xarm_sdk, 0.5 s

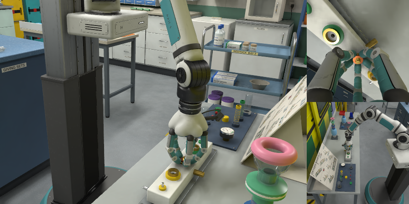R 537 -348 50, 0 0 -100, -19 -98 0, 24, tips 0 -19 147, 18 -6 147, 12 17 147, -12 16 147, -19 -6 146. Base. Camera 720 -1065 515, -35 86 -38, 92 39 4
arm.set_servo_cartesian([537.2, -348.5, 50.3, -179.8, 0.1, -10.7])
arm.set_gripper_position(128)
arm.move_thumb(0.0, -19.2, 146.7)
arm.move_index(18.3, -6.2, 146.7)
arm.move_middle(11.6, 16.8, 146.8)
arm.move_ring(-11.9, 16.3, 146.9)
arm.move_little(-19.0, -5.9, 146.3)
base.move(0.0, 0.0, 0.0)

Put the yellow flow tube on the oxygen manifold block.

arm.set_gripper_position(168)
arm.move_thumb(0.0, -23.6, 146.7)
arm.move_index(22.9, -7.4, 146.7)
arm.move_middle(13.6, 19.8, 146.8)
arm.move_ring(-13.9, 19.3, 146.9)
arm.move_little(-22.0, -6.9, 146.3)
